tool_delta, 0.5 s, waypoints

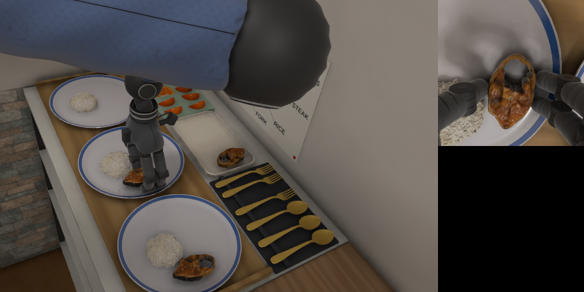R -94 733 706, 0 100 0, 56 0 -83, 49, tips 0 -37 177, 15 36 178, -15 34 178. Base. Camera 771, 8 66 75, 99 -12 0

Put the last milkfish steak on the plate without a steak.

R500500499500500500510t500495500i500504500m500507500 B500500500
